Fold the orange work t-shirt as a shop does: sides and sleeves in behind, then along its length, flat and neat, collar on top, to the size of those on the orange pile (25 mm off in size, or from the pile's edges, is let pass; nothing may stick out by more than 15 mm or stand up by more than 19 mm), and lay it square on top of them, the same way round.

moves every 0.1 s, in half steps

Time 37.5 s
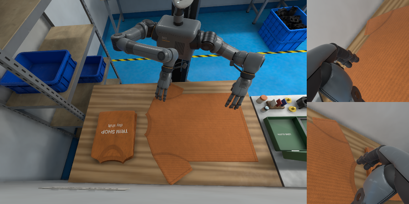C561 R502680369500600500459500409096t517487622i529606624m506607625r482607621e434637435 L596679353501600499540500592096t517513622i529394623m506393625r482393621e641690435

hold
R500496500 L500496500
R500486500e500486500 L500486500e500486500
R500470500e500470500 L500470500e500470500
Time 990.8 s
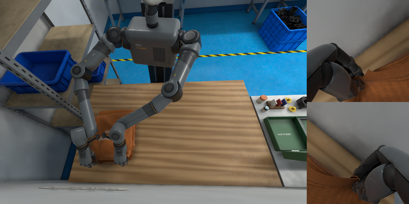C561 R389719274500600500502500400000t516543621i524557625m506556625r487551621e381647385 L435718275500600501498499600000t517457621i524442624m506442625r487449621e509647347

hold
R501492501499498501500 L501494501499500499500
R500486503 L500486503
R500482503 L501480501
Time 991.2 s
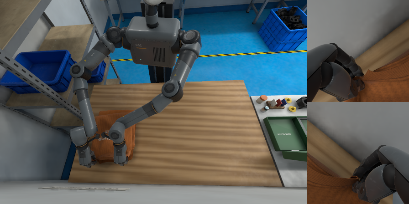C561 R389717275500600500503500400000t516543621i524557625m506556625r487551621e380647386 L435717275501600500498500600000t517457621i524442624m506442625r487449621e510646346

R503480503500498500500 L503480503500498500500
R504482502 L503482503
R504484499500498500500 L506484503500498500500
R509488498500496500500 L510490502500496500500
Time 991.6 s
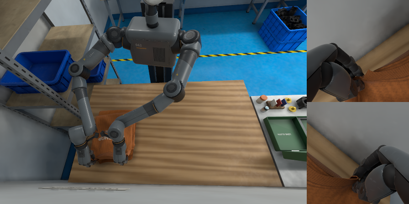C561 R390714275500600500504500400000t516543621i524557625m506556625r487551621e379645386 L435713276501600500497500600000t517457621i524442624m506442625r487449621e512644345

R511492498 L514494501
R513496496500498500500 L514498501500498500500
R512500495500498500500 L510500502500498500500
R507506496 L506508500
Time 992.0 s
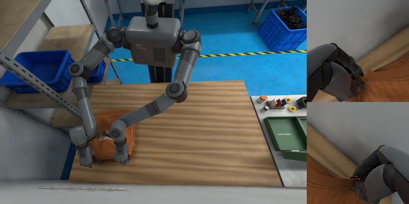C561 R392713274500600500506500400000t516543621i524557625m506556625r487551621e379645385 L438712276500600500494500600000t517457621i524442624m506442625r487449621e515644344

R503514497 L500514500
R499520499 L499518499
R499522499 L500520497
R500522500 L501522499
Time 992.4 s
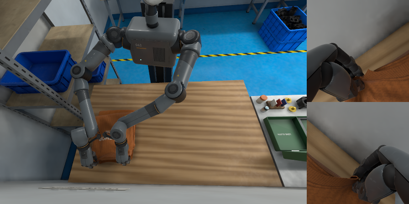C561 R392717273500600500506500400000t516543621i524557625m506556625r487551621e381647384 L438717276501600500494500600000t517457621i524442624m506442625r487449621e514646345

R503520500 L501522499
R500512500
L500504500
L500500500
hold
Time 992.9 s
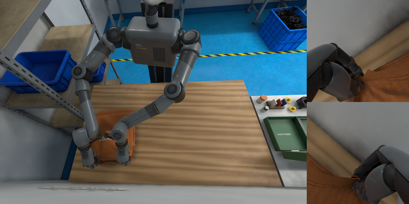C561 R393719273500600500506500400000t516544621i524557625m506556625r487551621e382648384 L438719276500600500494500600000t517457621i524442624m506442625r487449621e513648346

R500502500
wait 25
R500502500499500499500t506530483i498477489 L500502497499500501500t505468482i498522490
R500504497t504519492i499485494m500492496r500503500 L500504497496500501500t503480491i499515494m500509496r500497500
R500504494496500498500t502498500i500498498m500502499r499508500 L500504494494500500500t501501500i500502499m500500499r499491500
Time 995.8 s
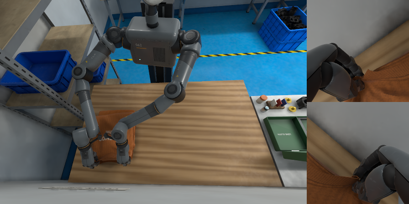C561 R392720273500600499506499400000t516543621i524557625m506556625r487551621e382648384 L438719275500600498494502600000t517457622i524442625m506442625r487448621e513648346

R500504492494500500500t501492503i500501500m500502500r499508500 L500504494494500500500t500508502i500499500m500499500r499493500
R500504494493500501500t501484503i501507500m500508500r499508499 L500502494494500500500t500515502i501493500m500493499r499491500
R500500494492500500500t501488502i500504500m500504500r500504500 L497502494493500501500t500510502i500497500m500497500r500498500
R500500494493500498500t501485501i501509500m500508500r499508500 L497500494493500501500t500512501i501493500m500494500r499494500
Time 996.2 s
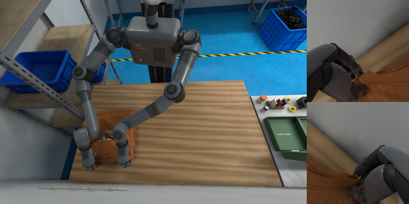C561 R393720271501600494506494400015t517532624i525563625m506563625r486560621e382650385 L438720273500600494494506600015t517469624i525437625m506438624r486438621e513649346

R499500496494500500500t501492500i500502500m500501500r500503500 L502500496494500500500t500503500i500498500m500498500r500497500
R502500496494500500500t500488500i501506500m500506500r499507500 L502498496494500500500t500505499i501493500m500493500r499492500
R500498497t500492500i500502500m500502500r500504500 L502498496496500498500t500499499i500499500m500498500r500497500
R500490497497500500500t500488499i501507500m500507500r499508500 L500490497t500505500i501494500m500494500r499493500
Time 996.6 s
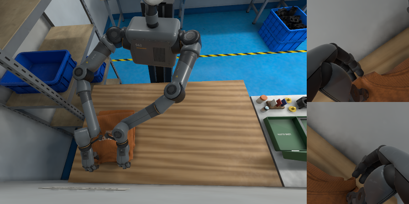C561 R393720270501600491506491401030t517521623i525568625m506568625r486568621e382650385 L438720272501599490494510599025t517474623i525432625m506432625r486432621e513649346

R500480497t500492500i500503500m500503500r500504500 L499478499t500502500i500498500m500497500r500498500e505482493
R500466500t500492499i500505500m500505500r500505500 L500466500t500506500i501494500m500494500r499494500
R500458503t499502500m500504500r500503500 L501458501t500502500i500498500m500498500r500499500
R498462510t499505500m500503500e483474508 L502462509501502501500t500504500i500496500m500497500r500497500
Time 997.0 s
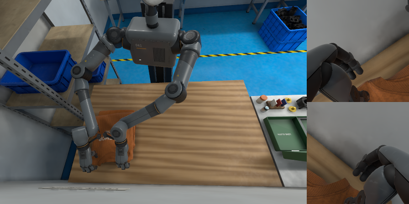C561 R392714270501599490506490401044t517513623i526574625m506573625r485573621e379648386 L438713272501599490494510599035t517479623i526428625m506427625r485427621e514645344

R498468518503500500500i500501500m500502500r500502500 L501468518m500498500r500498500
R498470524506500500500i500501500 L500470524503504500500m500498500
R497468527i500501500m500501500 L502466526504504499500t500502500i500499500m500498500r500498500
R497466530503498500500r500501500 L502464528504504499500i500499500
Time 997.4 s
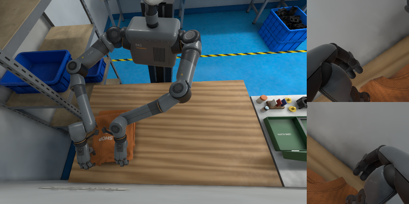C561 R392707275501600492506492401041t516518623i526575625m506575625r485575621e375643390 L438706277500600491497509600039t517481623i526425625m506425625r485425621e519641342

R497466535506498500500t500499501i500501500m500501500 L501462534506506500500i500499500
R495464539506498500500 L503464538506506500500t500501500r500499500e526472490
R494464544i500501500m500501500r500501500 L502466541504506499500t500501500i500499500m500499500r500499500
R492468548503498500500 L501468545503506500500
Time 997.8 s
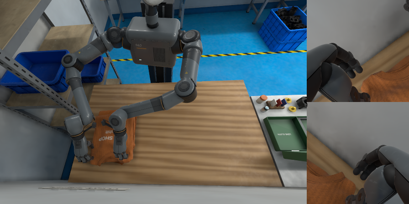C561 R391699283500600494507494400042t516517624i526576625m506576625r485576621e369638397 L438698285500600494501506600041t517482623i526424625m506424625r485424621e525635340

R491468552504498499500t500499500i500501500r500501500 L501468551503506500500t500501500i500499500m500499500r500499500
R492466556504498499500 L503468557504506499500
R492466559i500501500m500501500r500501500 L505468558504504499500t500501500i500499500m500499500r500499500
R489466565504498502500 L504468561503506500500
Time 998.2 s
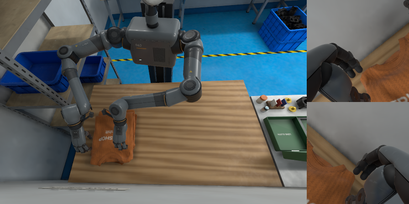C561 R389692296500600496509496400044t516517624i526577625m506577625r485577621e363631408 L439691297499600497505503600043t517483623i526423625m506423625r485423621e530633338

R489468562 L506470560503506500500e516480496
R494480538504498499500 L504482537
L501494513
R500502497501500499500 L499502499501500499500
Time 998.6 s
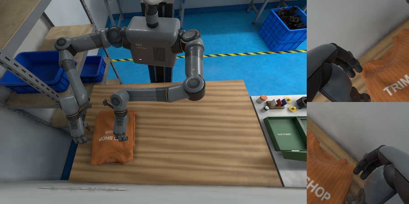C561 R388687305500600499510499401044t516516624i526577625m506577625r485577621e361626415 L439687306499600497508503600044t517483623i526423625m506423625r485423621e532630338

hold
hold
hold
hold
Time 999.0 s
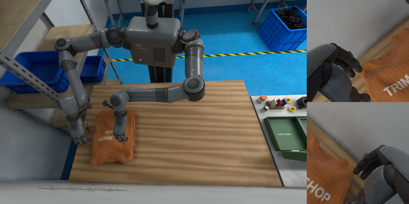C561 R388687304501600499510499400044t516516624i526577625m506577625r485577621e361627415 L439687306500600498508502600044t517483623i526423625m506423625r485423621e532630338

hold
L500500500
hold
hold
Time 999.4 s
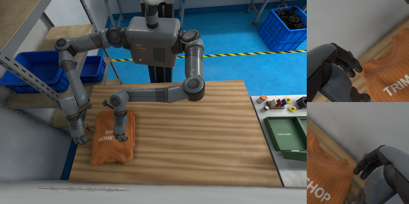C561 R388688304501600499510499400044t516516624i526577625m506577625r485577621e361627415 L439687306500600498508502600044t517483623i526423625m506423625r485423621e532630338

R496494517 L502494514500502500500
R494490532 L504490529501504499500
R494486544 L505488541503504500500
R491484549501498501500 L505488547501504501500t500501500r500499500
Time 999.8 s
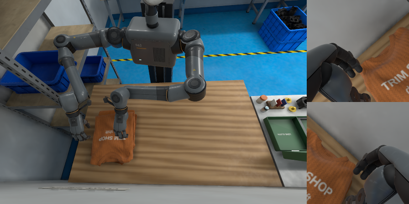C561 R386686310500600499510498400044t516516624i526577625m506577625r485577621e360623421 L440685311500600499510501599044t517483623i526423625m506423625r485423621e534629338

R491488555 L506490551501506499500
R490490558t501499500i500501500r500501500 L505492555501506499500e501492499
R490492563 L503492560
R490494566 L503494562501502499500
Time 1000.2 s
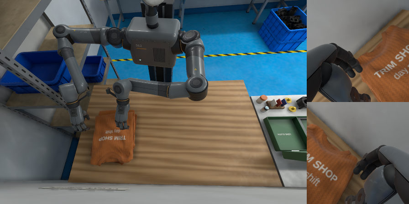C561 R384684323499600499511499401045t517516624i526578625m506578625r485578621e360616433 L441683323500600499514501599045t517484623i526423625m506423625r485422621e535629338

R492494565501498499500 L503496565
R493500563 L503500565501502501500
R494504562 L501504564e487502501
R496506561 L502506561
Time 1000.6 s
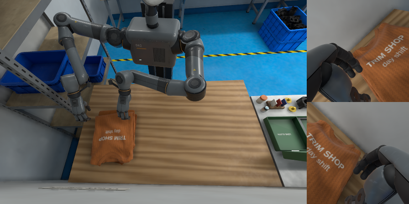C561 R383683335500600499511499401046t517516624i526578625m506578625r485578621e363607445 L441683336499600500515500599045t517484623i526423625m506423625r485422621e533629338

R496508555500498500500 L500508557
R498512551 L499510555
R497510544 L499510547
R497510535 L500510538
